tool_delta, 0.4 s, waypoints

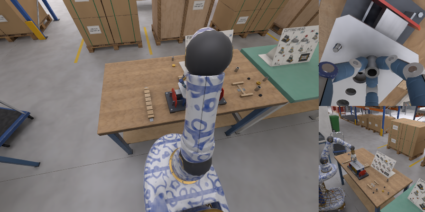R 184 557 517, -1 100 5, -19 -5 98, 13, tips 0 -15 146, 13 7 146, -12 7 146. Base. Camera 714, 0 83 55, 100 0 0

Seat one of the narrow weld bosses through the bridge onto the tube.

R500501509504500500487t502513493i479486485m517494491
